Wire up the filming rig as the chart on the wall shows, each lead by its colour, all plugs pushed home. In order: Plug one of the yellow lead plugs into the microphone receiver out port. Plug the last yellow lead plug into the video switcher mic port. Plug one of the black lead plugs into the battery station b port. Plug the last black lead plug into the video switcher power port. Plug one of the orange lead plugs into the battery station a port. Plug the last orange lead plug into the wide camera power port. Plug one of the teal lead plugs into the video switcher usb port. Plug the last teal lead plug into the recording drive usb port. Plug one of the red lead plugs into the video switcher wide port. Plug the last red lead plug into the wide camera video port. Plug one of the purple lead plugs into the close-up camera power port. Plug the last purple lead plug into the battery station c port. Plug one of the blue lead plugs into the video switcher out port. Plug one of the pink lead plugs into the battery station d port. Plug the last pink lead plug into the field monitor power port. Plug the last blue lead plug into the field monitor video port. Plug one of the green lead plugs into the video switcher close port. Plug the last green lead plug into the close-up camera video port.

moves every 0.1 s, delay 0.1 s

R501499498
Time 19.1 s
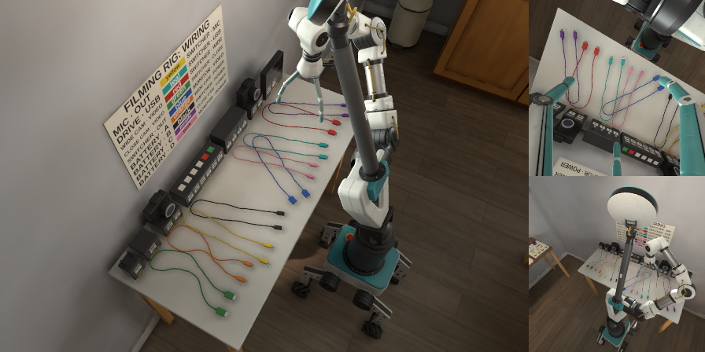C558 R541760495500600500451500413175t500404700i583548700m417548700e599730547

R501497498
R503491497e503495500
R503483497501500501500e506487497
R504474496e509479495
R504467496e509474493
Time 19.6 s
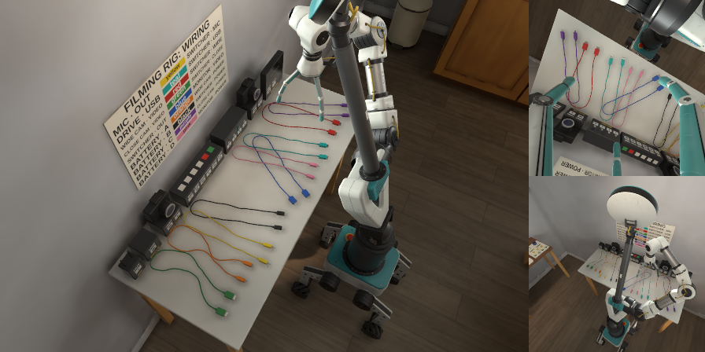C558 R541757495500600500451500413175t500404700i583548700m417548700e600726546

R502464497e508472492
R501466498e507472493
R501467498e508472493
R501469498e508473494
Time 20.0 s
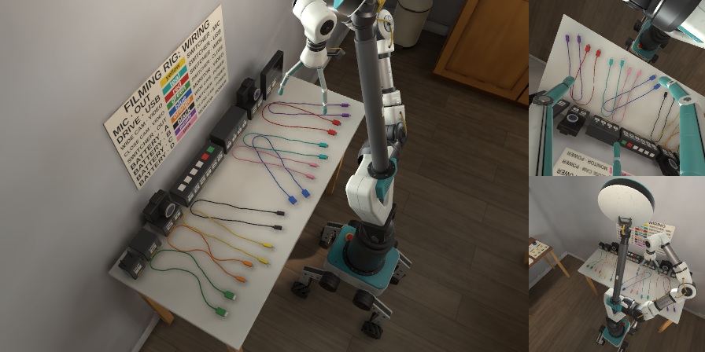C558 R542746494499600500451500413175t500404700i583548700m417548700e603716543

R500470499e507473494
R500470499e507473494
R499471499e507474495
R499472499e507474495
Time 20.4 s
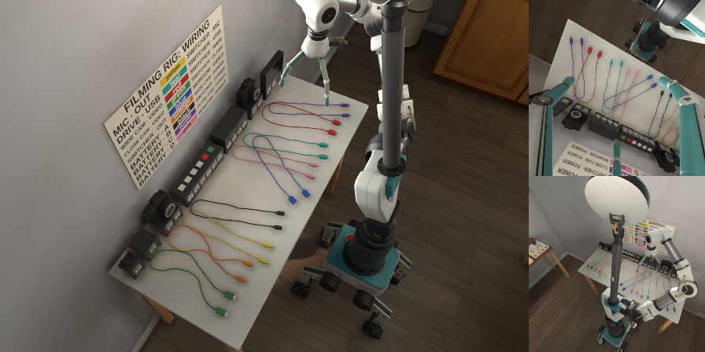C558 R542738494499600500451500413175t500404700i583548700m417548700e604709541

R499472499e506474495
R499472499e506474495
R499472499e505474495
R498473499e504475496
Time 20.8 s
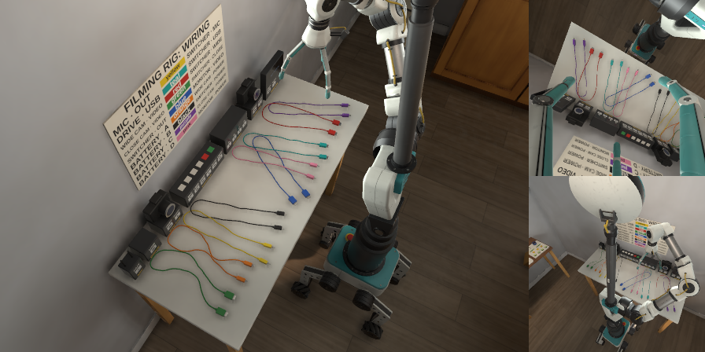C558 R542729494499600500451500413175t500404700i583548700m417548700e606700538

R498475500500500500500e504475497
R498480500e505477498
R498487500e503484500
R498494500500500500500e501493501
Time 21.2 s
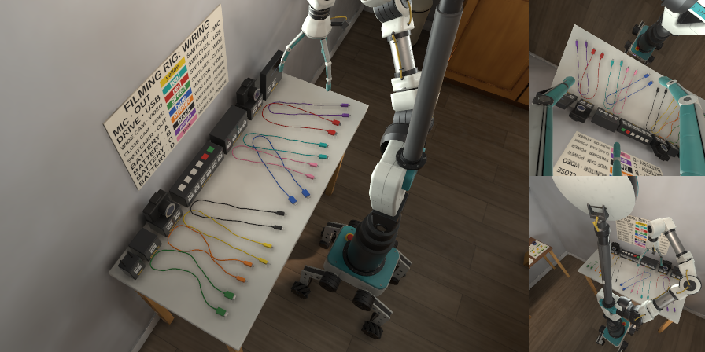C558 R541721495500600500451500413175t500404700i583548700m417548700e607691536

Re500499502
hold
R500498498500500500500
hold
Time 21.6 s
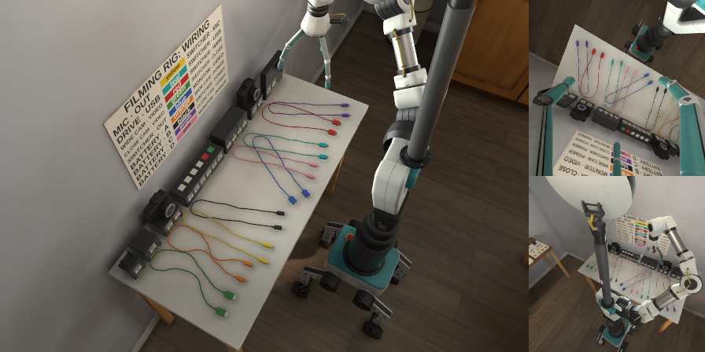C558 R541720495500600500451500413175t500404700i583548700m417548700e607689536

R501498497
hold
hold
hold
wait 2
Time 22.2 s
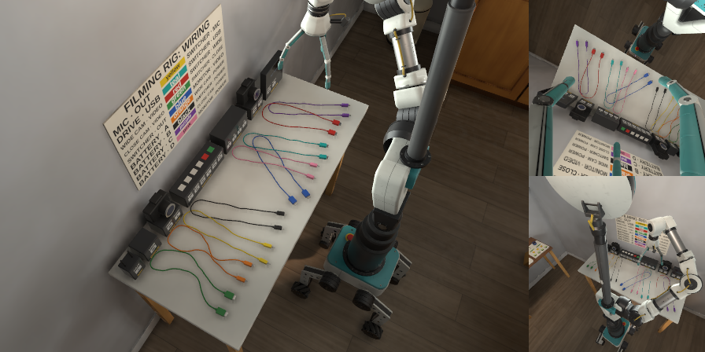C558 R541720495500600500451500413175t500404700i583548700m417548700e607689536

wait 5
B499504500
B498513501
B497524501
B496535501
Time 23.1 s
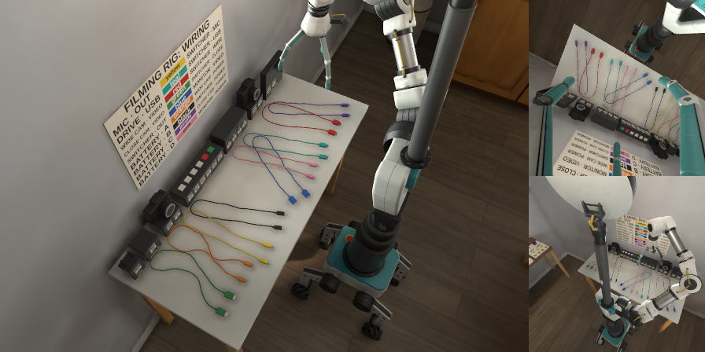C558 R540720492499600499451499413175t500404700i583548700m417548700e605689531

B495544502
B493552503
B492558503
B491562503
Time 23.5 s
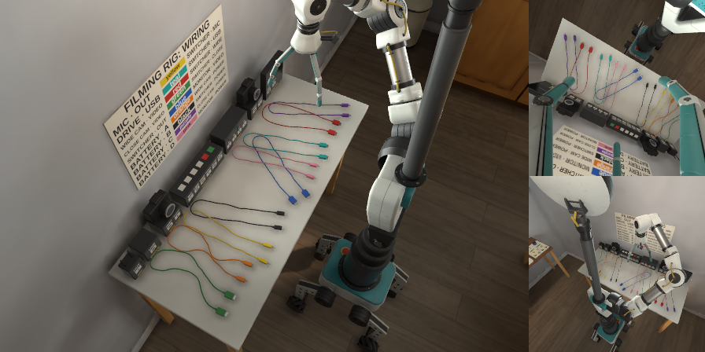C558 R530720470500600500451500413175t500404700i583548700m417548700e595688511

B491566503
B491569503
B491570503
B491569504
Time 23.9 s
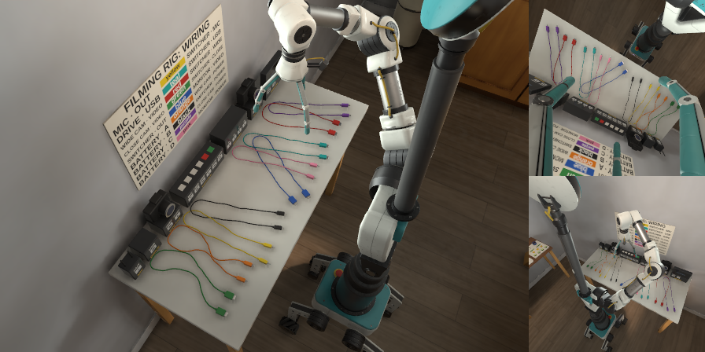C558 R519720442500600500452500412175t500404700i583548700m417548700e584689485

B491567504
B492563503
B493557503
B493550502
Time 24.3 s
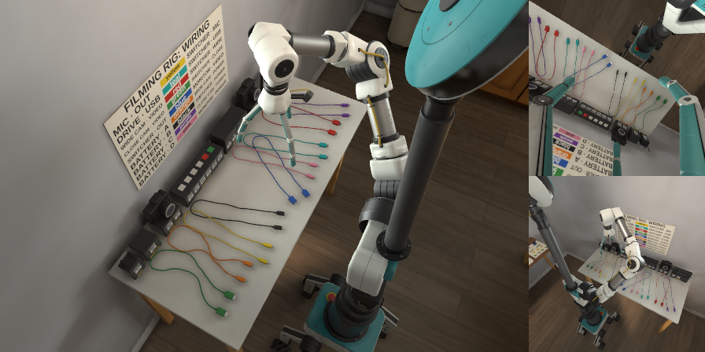C558 R508720416500600500453500412175t500404700i583548700m417548700e574689460

B494541502
B496532502
B497523501
B498513500
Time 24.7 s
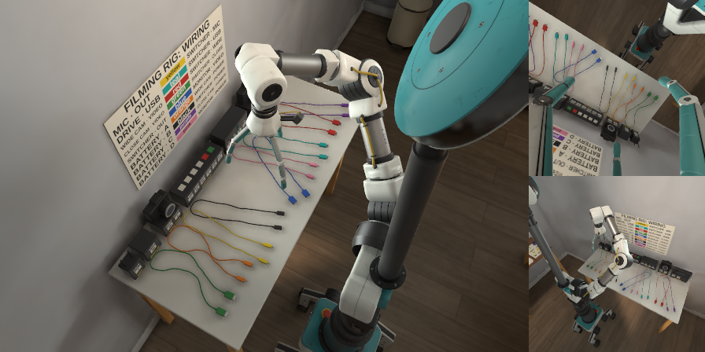C558 R503720402500600500453500411175t500404700i583548700m417548700e569689447

hold
hold
hold
hold
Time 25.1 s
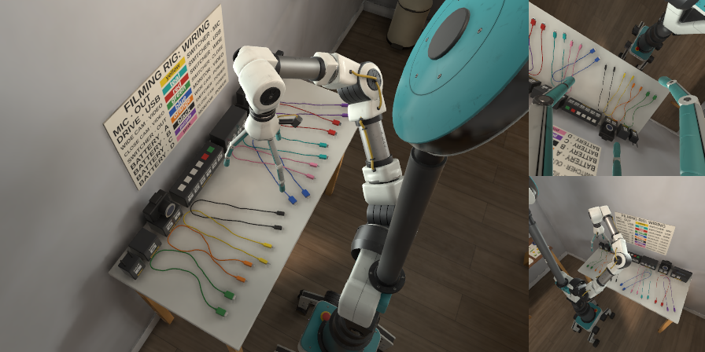C558 R503720402500600500453500411175t500404700i583548700m417548700e569689446

hold
hold
R499501495500499500500t500503500i498499500m502499500
R500504496500497500500t500508500i493496500m507496500e505500502
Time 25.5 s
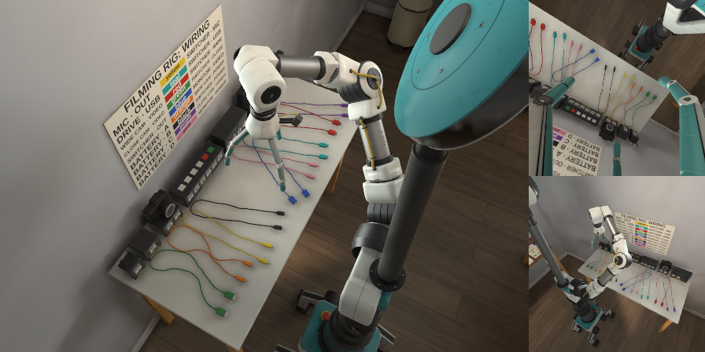C558 R503720402500600500454500411175t500404700i583548700m417548700e569689445

R501510497499494501500t500512500i490494500m510494500e509501504
R501514496498491501500t500511500i490495500m510495500e509503507
R500520494497488501500t500511500i491495500m509495500
R500525493497485501500t500511500i491495500m509495500
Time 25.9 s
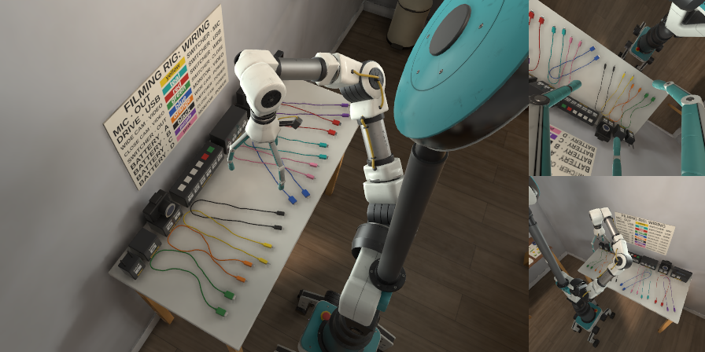C558 R503723401499600499460498409150t500419700i571541700m429541700e570689446

R499531492496481501500t500511500i491494500m509494500
R499535492496479501500t500511500i491494500m509494500
R499537491495478501500t500511500i491494500m510494500
R499537490495478501500t500511500i490495500m510495500
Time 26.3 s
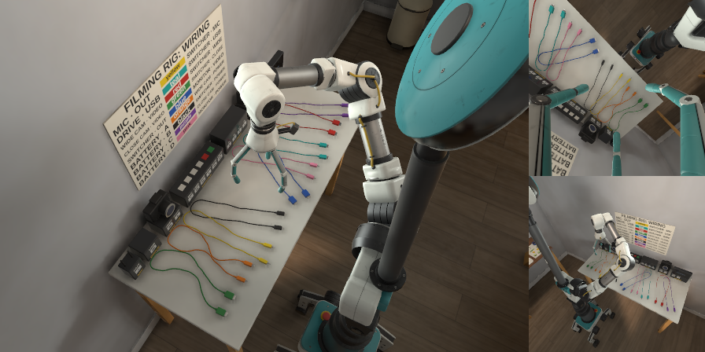C558 R503735399499600494482494402117t500436700i557532700m443532700e570696452

R498537490495478501500t500511500i490495500m510495500
R498538490495478500500t500511500i490495500m510494500
R498538490495478500500t500511500i490494500m510494500
R498538490495477499500t500512496i490494500m510494500e492524512
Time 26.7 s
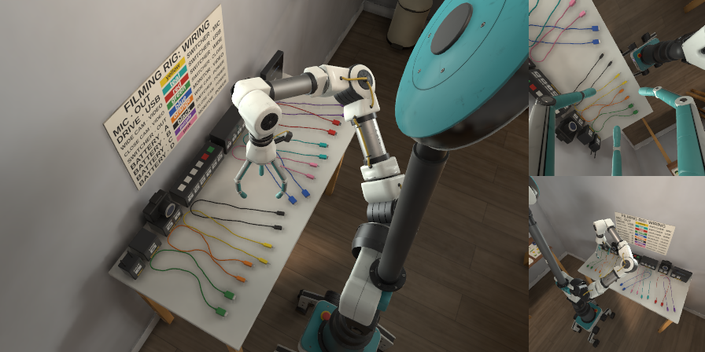C558 R502747396501599488506488401087t500451700i544525700m457525700e567704457

R498538490495477499500t500512484i490494490m510494488
R498538489496477499500t500512474i490494479m511494478
R498538489496478499500t500510475i490494471m510494471
R498538489496478499500t500502500i496498499m503498499
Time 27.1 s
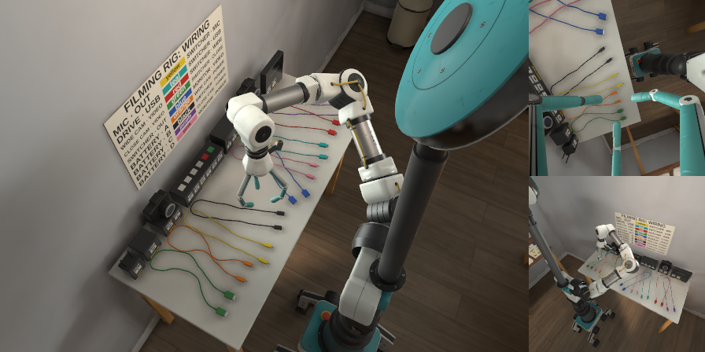C558 R502760393506599484531483406050t500469673i528516677m473516676e563711459

R498538489495478498500t500510495i488493495m512493495
R497538489495478498500t500502494i498499491m502499492
R497538489496478497500t500505495i493496493m507496493
R497538489496478497500t500496498i505503495m494503496
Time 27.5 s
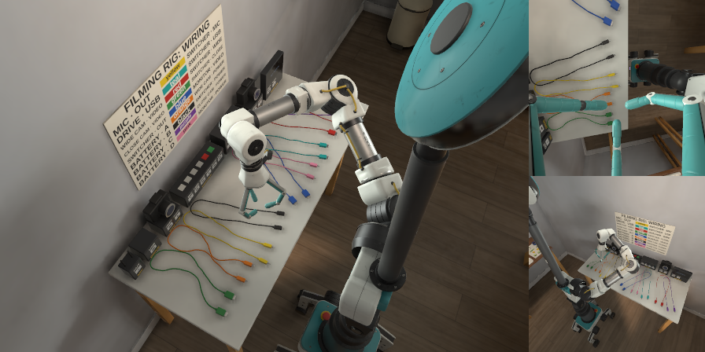C558 R501772389513597481552477418037t500474669i521512670m479512670e557719460

R497539489497478497500
R497540489497479498500e482522499
R498540489497480498500
R498541489497481498500
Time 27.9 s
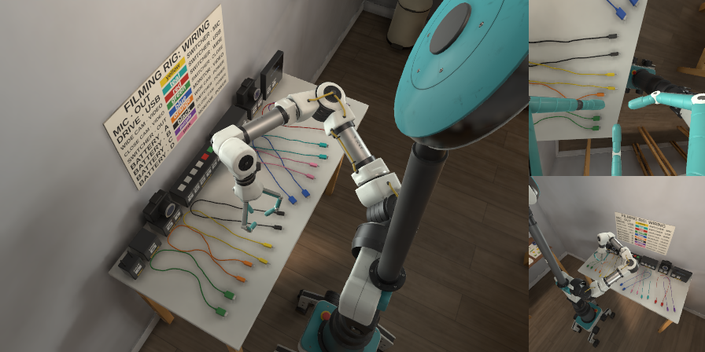C558 R501783387519596481567473431044t500471667i524514668m475514668e552724460

R499542490497482497500
R498543490498483497500
R498544491498484497500
R498544491499485498500
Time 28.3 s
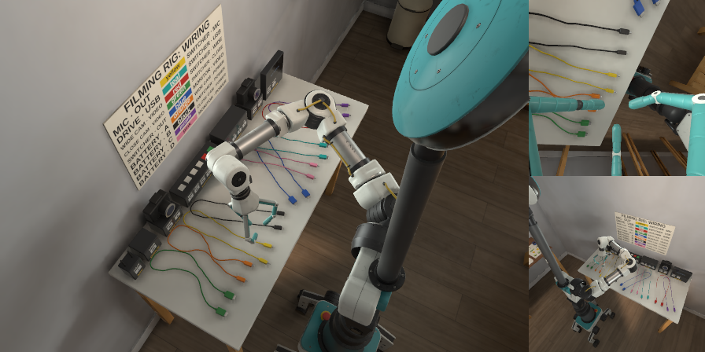C558 R500799384527595483580468449045t500471667i525514668m475514668e544733458

R498545491499485498500
R499545491499486498500
R499542491499486497500e484521492
R499538492499487498500
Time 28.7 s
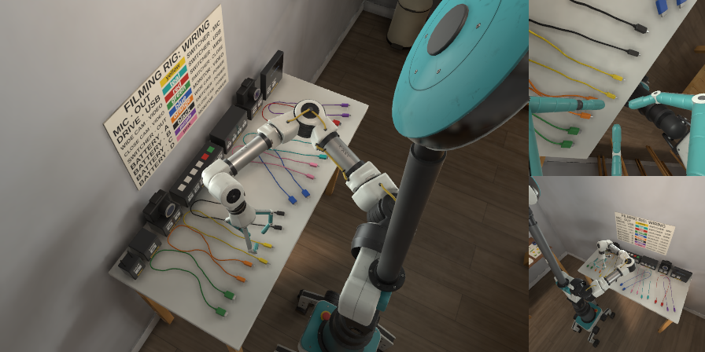C558 R500813381532594487586465463045t500471667i525514668m475514668e538741455

R499532493499489498500
R500527494499491499500
R500520495500493499500
R500514496500495499500
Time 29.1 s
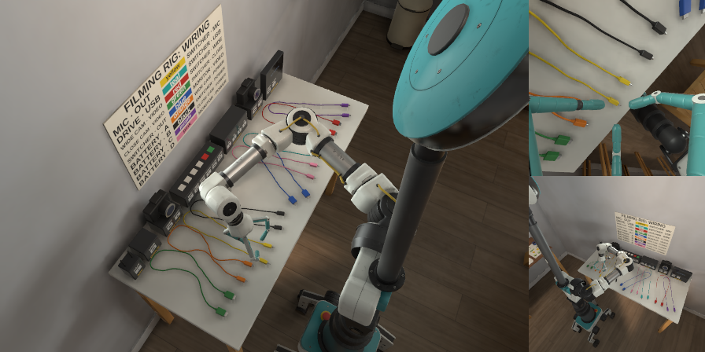C558 R500822380535593489589463472045t500471667i525514668m475514668e535745453

R500507497
hold
hold
hold
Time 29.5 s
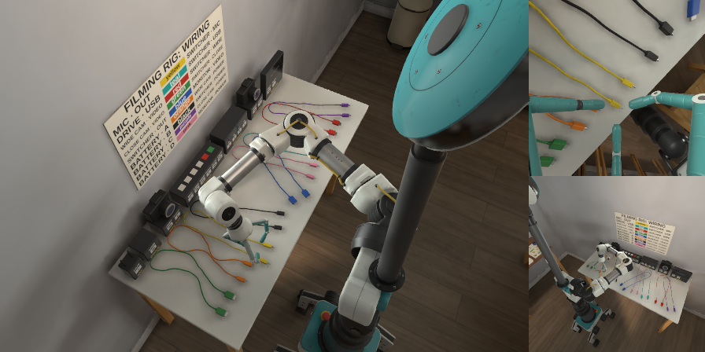C558 R500825380536593490589462475045t500471667i525514668m475514668e533747452

hold
hold
hold
R501498498
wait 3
Ri493496505m507496505
hold
Ri493496505m507496505
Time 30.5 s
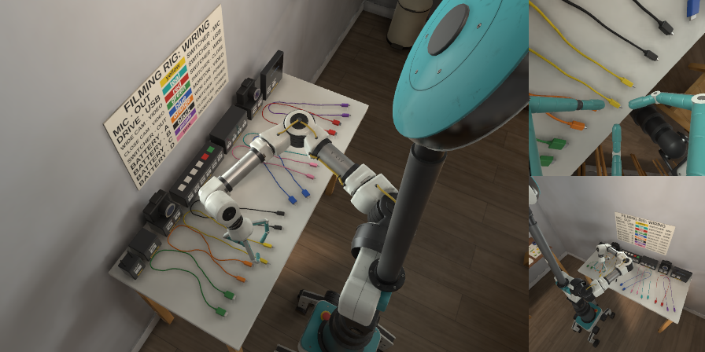C558 R500825379536593490589462475039t500471667i521512671m478512671e533747452

Ri493496504m507496504
Ri493496504m508496504
Ri493496504m508496504
Ri492496503m508496503
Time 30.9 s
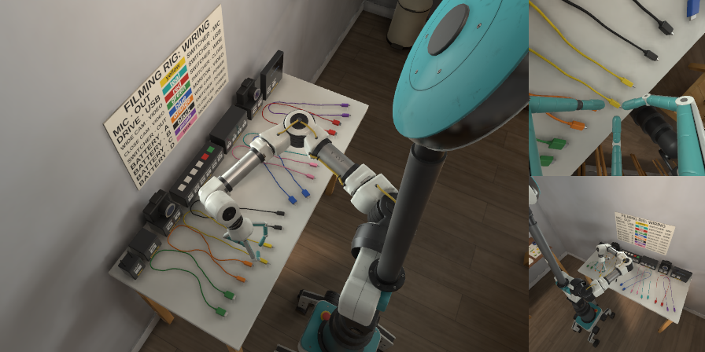C558 R500825379536593490589462475025t500471667i512507677m488507677e533747452

Ri492495503m508496503
Ri495497504m504498504
Ri500500505m500500505
Ri502502505m497501505
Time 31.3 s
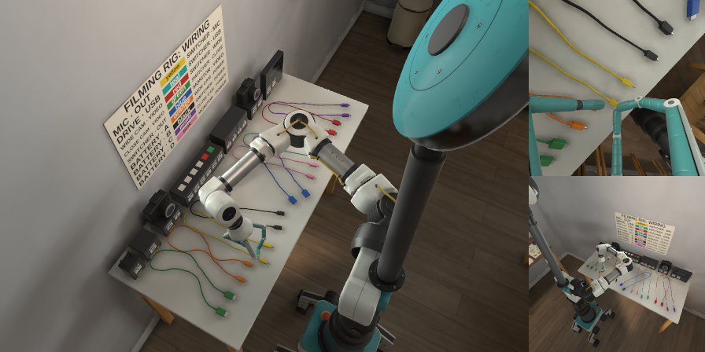C558 R500825379536593490589462475015t500471667i505503682m494503683e533747452

Ri504503505m496502505
Ri505503505m495503505
Ri505503505m495503505
Ri492495502m508496502
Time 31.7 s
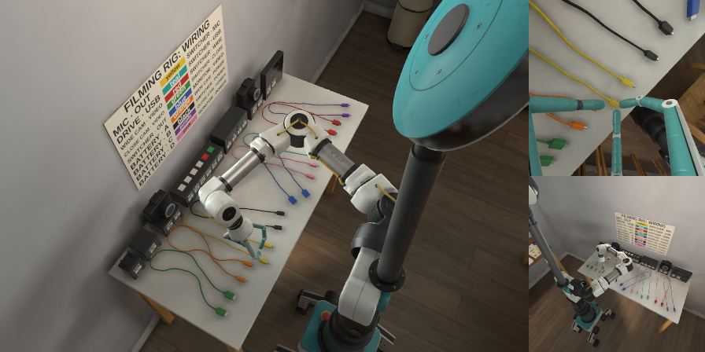C558 R500825379536593490589462475023t500471667i511506689m489506690e533747452

Ri492495502m508495502
Ri495497503m505497503
Ri502501504m499501504
Ri504502504m497503504
Ri505503504m495503504
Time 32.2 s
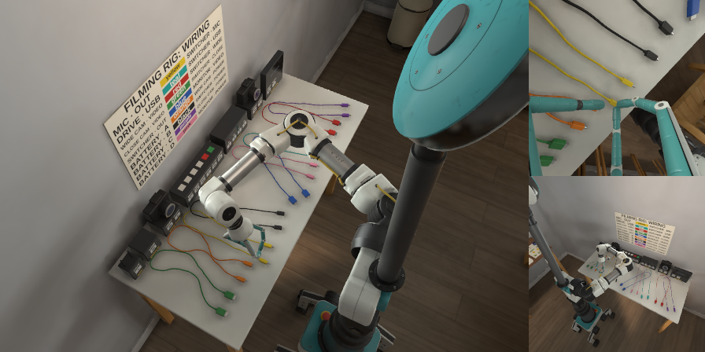C558 R500825379536593490589462475017t500471667i507504695m493504695e533747452

Ri504502503m496502503
Ri502502502m498501502
hold
hold
R501502506500501500500
